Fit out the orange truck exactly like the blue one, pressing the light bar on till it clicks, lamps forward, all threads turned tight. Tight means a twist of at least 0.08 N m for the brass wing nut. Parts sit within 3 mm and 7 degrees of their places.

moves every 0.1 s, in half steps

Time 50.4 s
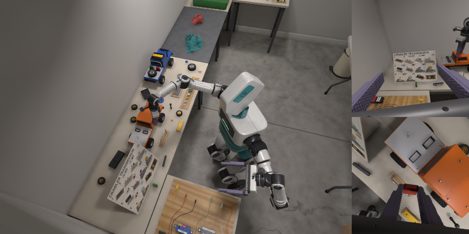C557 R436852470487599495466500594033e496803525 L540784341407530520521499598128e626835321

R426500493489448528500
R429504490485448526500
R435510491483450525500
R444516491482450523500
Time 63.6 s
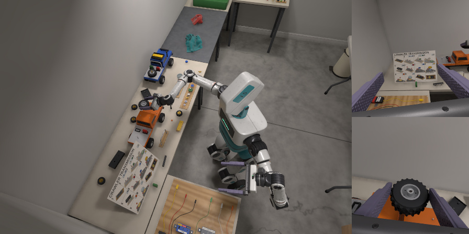C557 R412845507417549526529499596086e506820554 L540784341407530520521499598128e626835321

R453500377499468502500e466500446
R460512376500468500500
R469526376500468500500
R477538378499470502500
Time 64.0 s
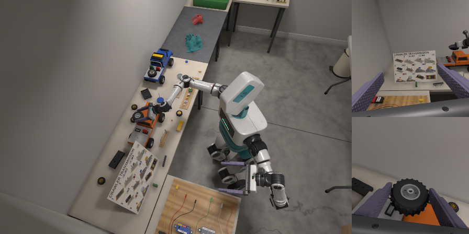C557 R403847483413549508509499600086e499821540 L540784341407530520521499598128e626835321

R483548383499470502500
R491552395500472500500e483518452
R495550411500478500500e490516462
R498542437498484499500
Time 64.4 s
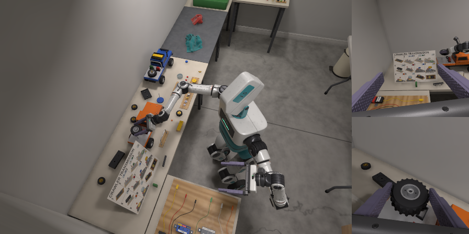C557 R400858456413549488486499599086e495825529 L540784341407530520521499598128e626835321

R498534468498490499500
R499520488
hold
hold
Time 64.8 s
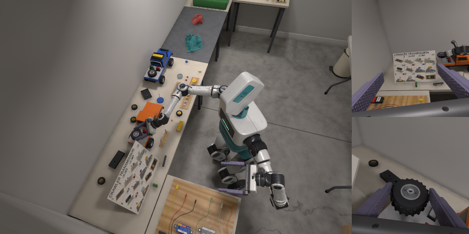C557 R400863451414549484482500598086e495828527 L540784341407530520521499598128e626835321

hold
R501500503
R501504503
R499508502
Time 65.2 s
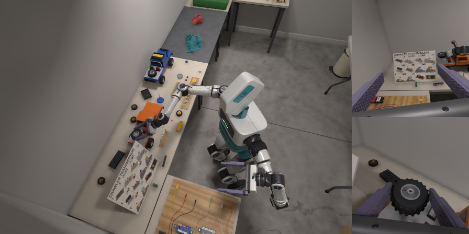C557 R400864451414549484482500598086e495828528 L540784341407530520521499598128e626835321

R500510500
R500510500
R500510500
R500512500
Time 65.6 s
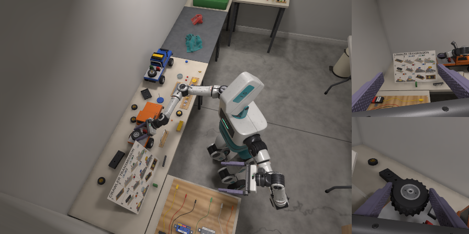C557 R400866451414549484482500598086e495829528 L540784341407530520521499598128e626835321

R500512500
R500510500
R500510500
R500510500
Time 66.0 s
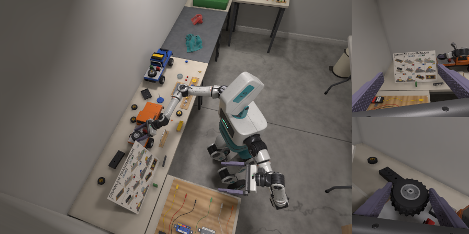C557 R400869451414549484482500598086e495831527 L540784341407530520521499598128e626835321

R500510500
R500510500
R500510500
R500512500
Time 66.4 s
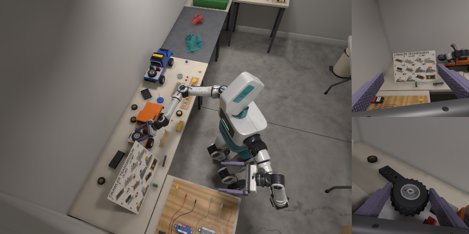C557 R400871451414549484482500598086e495832527 L540784341407530520521499598128e626835321

R502512501
R502510501
R500510500
R500510500
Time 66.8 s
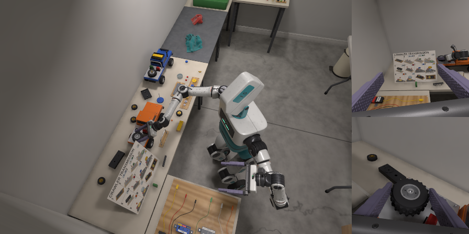C557 R400874451414549484482500598086e495833527 L540784341407530520521499598128e626835321

R500510500
R500508500
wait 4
R500504500500500500500
R500506500
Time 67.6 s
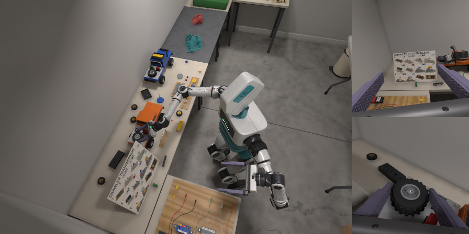C557 R400874451414549484482499598086e495833527 L540784341407530520521499598128e626835321

hold
hold
R500500500500500500500
hold
hold
hold
R500500500500500500516
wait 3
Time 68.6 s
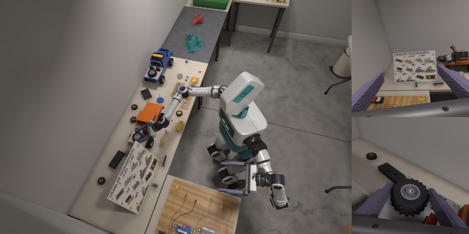C557 R400875451414549485482499598086e495833526 L540784341407530520521499598128e626835321

hold
hold
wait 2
R500482500
R503466499
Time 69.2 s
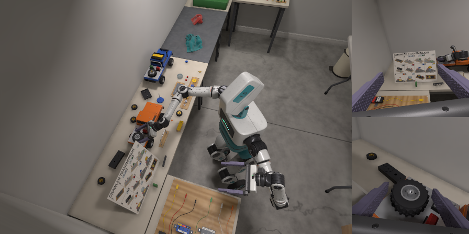C557 R400874451414549485482499598102e495833527 L540784341407530520521499598128e626835321

R520458501498502499500
R542458505498506499500
R571460505501510498500
R596466500502514496518
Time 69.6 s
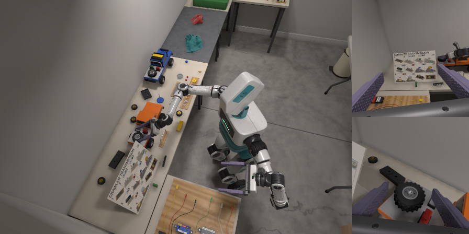C557 R406865452414549487484499599102e495830530 L540784341407530520521499598128e626835321

R606484483500516496500e495490487
R608506466500516496500e490498457
R604524451500518496500e487508431
R600534440500516496500e486496409
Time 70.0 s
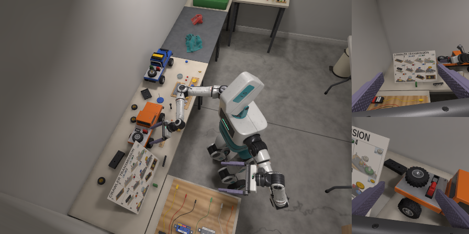C557 R432864446415552498497500600120e494829522 L540784341407530520521499598128e626835321

R595542433500516496500e489466395
R585546430500516496500e497454383
R571556428500516496500e508464373
R555566422501516494500e524474367 Le500502500
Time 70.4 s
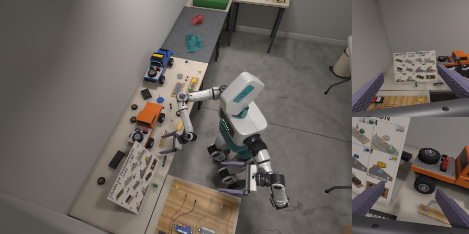C557 R451874430416554508510500600120e493822497 L540784341407530520521499598128e626835321

R533574423499516493500e534490374
R513572427498516495500e540522395
R500558445497510496500e532534429
R495540464499504497500
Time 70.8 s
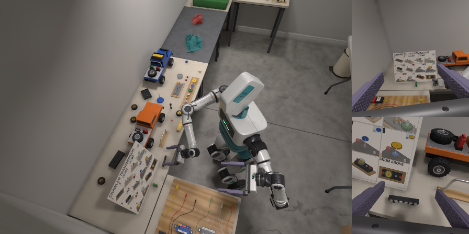C557 R455889415420557518521500598120e501824473 L540784341407530520521499598128e626835321

R495520482498502499500
hold
hold
R500500500
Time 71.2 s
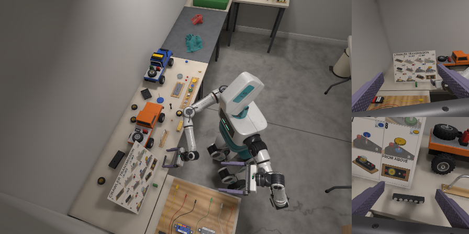C557 R455892413420557518523500597120e503827471 L540784341407530520521499598128e626835321

R498502499
R493516501
R488532503
R485540504
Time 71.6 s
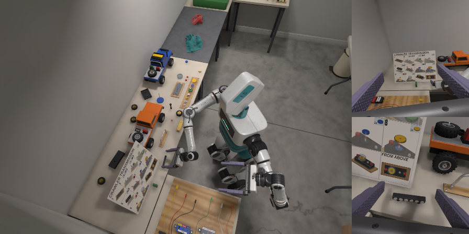C557 R453895413420557518522500597120e503829470 L540784341407530520521499598128e626835321

R484542506
R485536504
R488532503
R490528502
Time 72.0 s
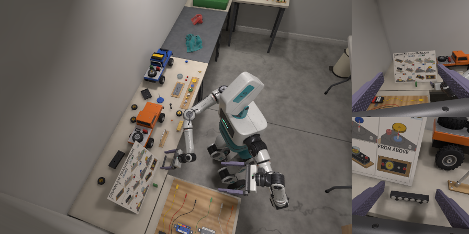C557 R450902414420557518523500597120e504834470 L540784341407530520521499598128e626835321

R493522501
R496512500
hold
hold
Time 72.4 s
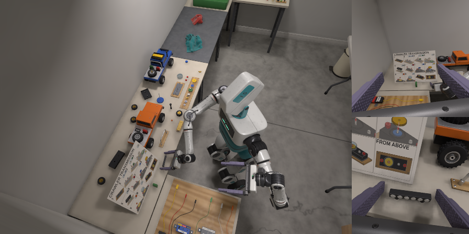C557 R449907414420557518522500597120e504836470 L540784341407530520521499598128e626835321

hold
R500500500501500498460
R500500500501500498460
R500500500500498500460
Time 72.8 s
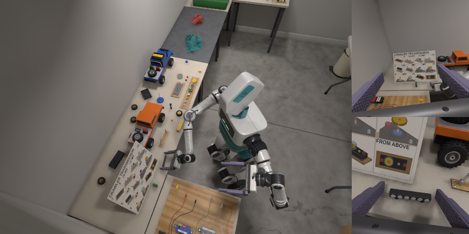C557 R449907414420558518522500598120e504836470 L540784341407530520521499598128e626835321

hold
hold
hold
R500500500500502500460
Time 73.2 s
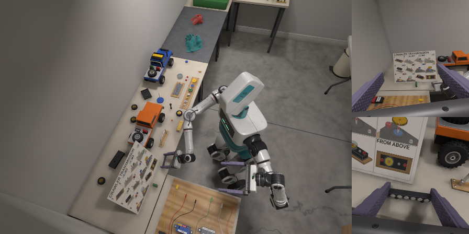C557 R449907414420557518522500598091e504836470 L540784341407530520521499598128e626835321

R500500500500502500460
R500500500500500500490
R500500500500498500490
R500492500500500500490
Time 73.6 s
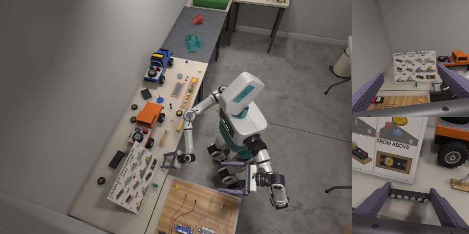C557 R449906414420557518522500598091e504836470 L540784341407530520521499598128e626835321

R499478502499500502500
R497456510499494502500
R493434523500486500500
R489418537501478498500
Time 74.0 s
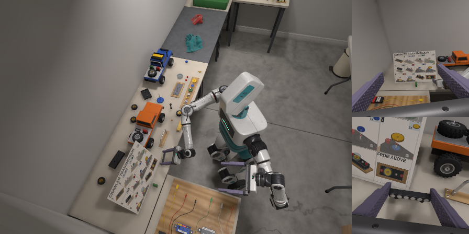C557 R448895418419557511514501599091e500829477 L540784341407529520521499598128e626835321

R487406545500472500500
R487398549500470500500
R487394549500470500500e485418617
R486398556501468498500e500424624
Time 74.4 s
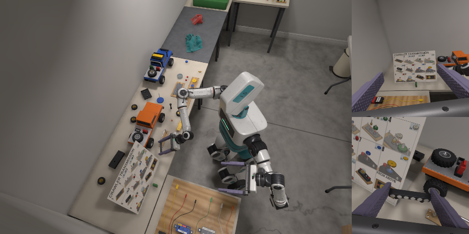C557 R445872428418557492490501600091e493811501 L540784341407529520521499598128e626835321

R485404562503466499500e513436638
R483412572500466500500e528456649
R483424581500466500500e544472657
R483438590500464500500e561488654
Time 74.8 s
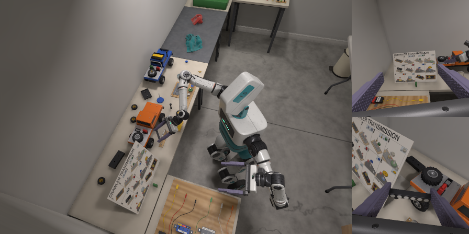C557 R442856443423557473468501595091e499800534 L540784341407529520521499598128e626835321

R481452598500464500500
R479468603500466500500
R477484607500468500500
R478494605502470501500
